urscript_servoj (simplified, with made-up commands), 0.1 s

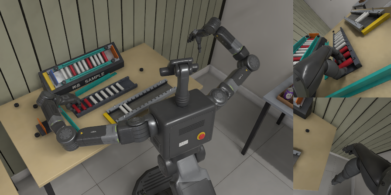R joints 120 71 -71 105 -94 94 -148, 474 -367 267, 0 0 -100, 100 0 0, 96, tips 15 -12 123, 21 106 124, 4 106 125, -13 107 122, -28 104 102. L joints 72 68 -58 66 130 -85 -83, 506 411 26, 6 -25 -97, -21 94 -26, 15, tips 15 -32 124, 23 -62 125, 6 -62 125, -10 -40 63, -21 -40 56. Torso joints 185. Base. Camera -657 584 1260, 61 -34 -71, -46 -89 3
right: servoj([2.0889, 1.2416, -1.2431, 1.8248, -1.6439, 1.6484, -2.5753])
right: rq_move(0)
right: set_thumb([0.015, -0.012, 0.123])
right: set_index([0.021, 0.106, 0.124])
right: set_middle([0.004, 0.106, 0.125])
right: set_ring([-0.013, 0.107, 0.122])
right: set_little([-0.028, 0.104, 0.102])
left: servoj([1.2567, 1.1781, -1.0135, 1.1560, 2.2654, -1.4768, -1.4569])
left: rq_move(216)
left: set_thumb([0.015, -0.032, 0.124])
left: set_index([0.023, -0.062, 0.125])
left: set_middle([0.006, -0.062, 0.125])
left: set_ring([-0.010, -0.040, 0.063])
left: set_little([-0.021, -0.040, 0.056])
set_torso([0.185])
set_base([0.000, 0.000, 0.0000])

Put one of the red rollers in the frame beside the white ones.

left: servoj([1.2954, 1.1817, -0.9986, 1.1562, 2.2554, -1.5130, -1.4201])
left: rq_move(255)
left: set_thumb([0.017, -0.047, 0.119])
left: set_index([0.022, -0.055, 0.123])
left: set_middle([0.005, -0.055, 0.122])
left: set_ring([-0.010, -0.040, 0.060])
left: set_little([-0.021, -0.040, 0.054])
set_base([0.000, 0.000, -0.0003])
